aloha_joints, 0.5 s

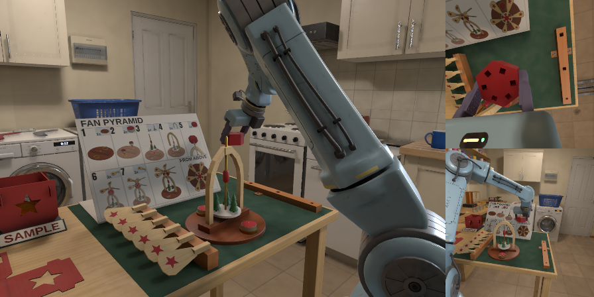R joints -21 34 -69 101 47 65 90, 578 -202 1076, 50 0 -86, 0 -100 0, 58. Torso joints 487. Camera -36 407 1208, 74 -65 -19, -66 -75 1
[-0.365, 0.590, -1.201, 1.764, 0.816, 1.142, 1.578, 0.80, 0.487]

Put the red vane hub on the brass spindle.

[-0.807, 0.314, -1.435, 1.903, 0.554, 1.083, 1.729, 0.67, 0.486]
